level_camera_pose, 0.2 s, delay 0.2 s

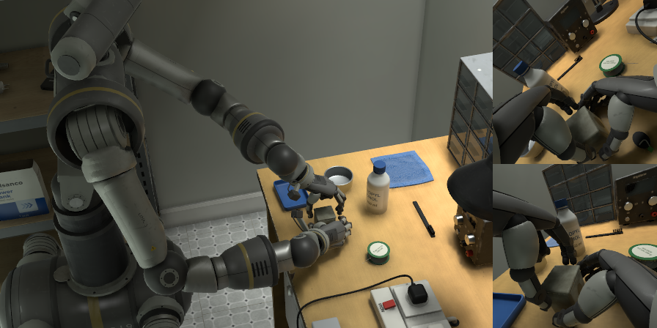R 113 1320 1288, -15 55 82, 98 0 18, 64, tips 13 1 105, 18 78 106, 3 78 105, -10 78 102, -24 79 90. L 110 1290 1297, 0 100 -3, -98 0 -19, 58, tips 13 -4 105, 20 -75 105, 5 -75 105, -8 -34 55, -18 -32 50. Camera 1352, -4 65 76, 100 6 0
R528830572485555582598500518064t500500500i500500500m500500500r500500500l500500500 L528823574500600497402500481058t500500500i500500500m500500500r500500500l500500500

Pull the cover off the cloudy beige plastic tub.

R528830572485555582598500518056t500503500i500497500m500495500r500495500l501495501 L528823574500600497402500481049t500495500i500504500m500505500
